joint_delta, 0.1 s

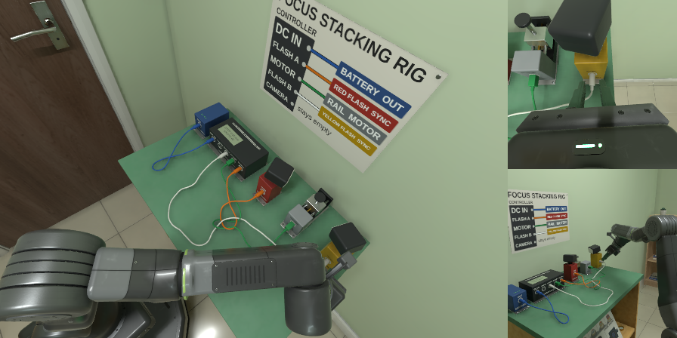R joints 40 30 61 28 59 -47, 573 -390 74, 64 -2 -77, -3 -100 1, 26. Torso joints 135. Base. Camera 303 -316 701, 46 33 -82, 70 -71 10

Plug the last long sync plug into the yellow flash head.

R512467501495529507519 B500500500
